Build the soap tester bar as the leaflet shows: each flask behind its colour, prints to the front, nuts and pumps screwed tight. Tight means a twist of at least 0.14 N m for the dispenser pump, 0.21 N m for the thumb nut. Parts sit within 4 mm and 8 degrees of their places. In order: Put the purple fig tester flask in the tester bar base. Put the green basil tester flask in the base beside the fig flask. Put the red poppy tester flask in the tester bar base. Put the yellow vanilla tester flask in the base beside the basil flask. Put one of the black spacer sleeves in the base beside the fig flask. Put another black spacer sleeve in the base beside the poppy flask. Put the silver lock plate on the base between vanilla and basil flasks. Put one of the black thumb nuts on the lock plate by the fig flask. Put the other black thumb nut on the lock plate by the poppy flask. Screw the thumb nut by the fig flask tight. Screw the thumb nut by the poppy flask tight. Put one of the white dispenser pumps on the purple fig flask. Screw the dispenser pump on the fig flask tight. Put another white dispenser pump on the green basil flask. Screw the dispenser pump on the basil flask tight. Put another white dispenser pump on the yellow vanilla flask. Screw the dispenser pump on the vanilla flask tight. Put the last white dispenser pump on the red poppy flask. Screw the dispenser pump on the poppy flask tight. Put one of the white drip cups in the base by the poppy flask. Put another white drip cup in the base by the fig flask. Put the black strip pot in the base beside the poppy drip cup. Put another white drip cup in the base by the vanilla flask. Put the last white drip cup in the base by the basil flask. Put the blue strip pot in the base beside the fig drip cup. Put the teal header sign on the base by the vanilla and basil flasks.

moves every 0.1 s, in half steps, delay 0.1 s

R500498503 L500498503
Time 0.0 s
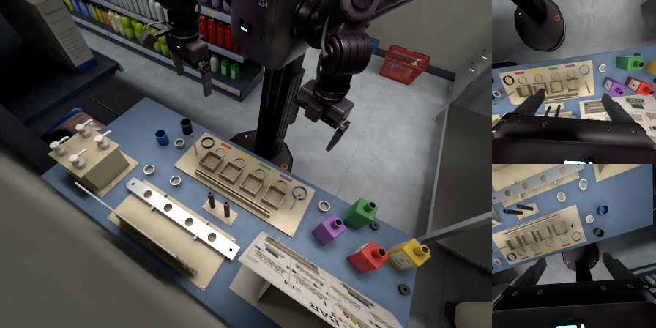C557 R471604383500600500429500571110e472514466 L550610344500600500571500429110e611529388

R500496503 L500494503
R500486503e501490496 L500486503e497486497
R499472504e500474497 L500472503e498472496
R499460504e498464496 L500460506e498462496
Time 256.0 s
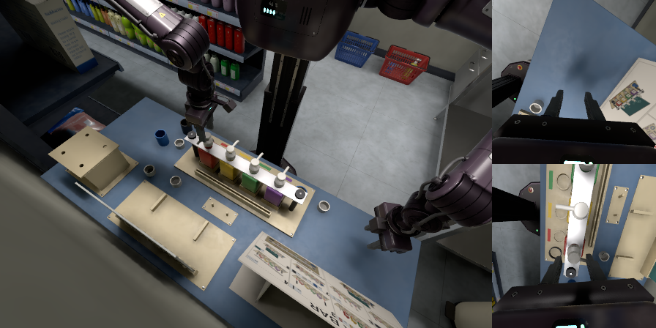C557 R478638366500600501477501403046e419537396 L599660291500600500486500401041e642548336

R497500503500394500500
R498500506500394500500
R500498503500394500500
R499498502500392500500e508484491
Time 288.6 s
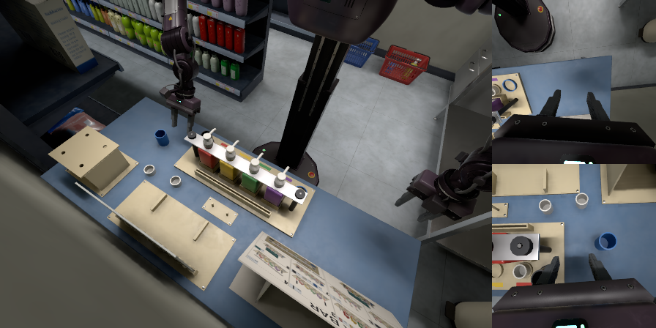C557 R447661389480591463412500547056e452557479 L618637303500600500573500431050e672547348

R428514415493506505500
R443510401493506505500
R453508399493506505500
R458512411495504503500e509526413
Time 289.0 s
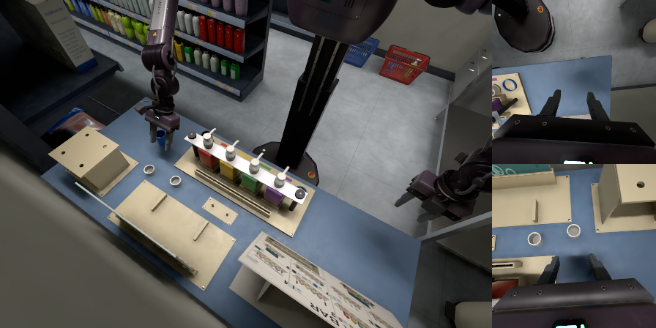C557 R432664370476588459414500551056e452563466 L618638303500600500573500431050e672547348

R464514429496502502500
R468518454497502503500
R477524478
R487526494
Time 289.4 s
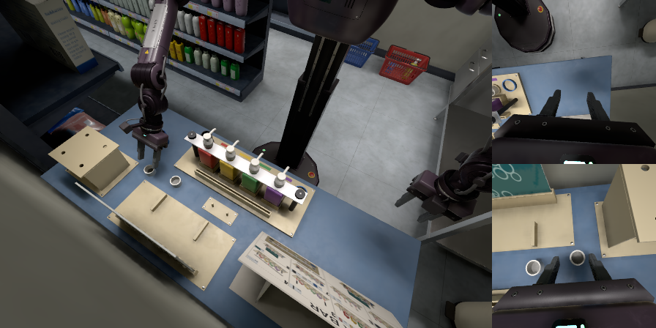C557 R424669356474587458415500553056e454568450 L618638303500600500573500431050e672546349

R496522502
R500512503
hold
hold
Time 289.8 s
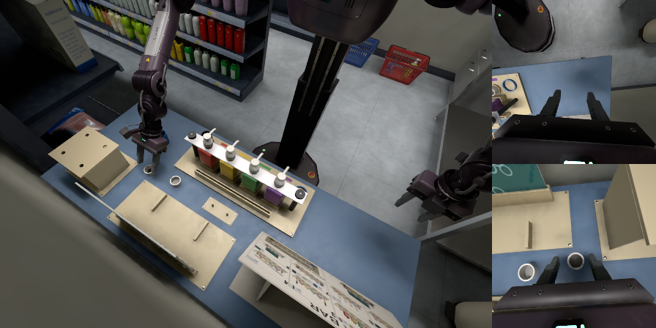C557 R423673355473587458415500553056e456571447 L618637303500600500573500432050e672546349

hold
R499516504
R496532507
R498536509
R499528504500500500460
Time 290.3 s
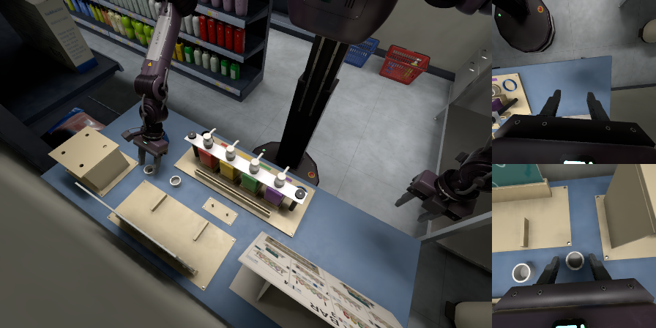C557 R422677356474587458415500553056e457573446 L618638303500600500573500432050e672546349

R500516503498500499460
R500504503500500500460
R500498503500500500460
R502498501500500500460
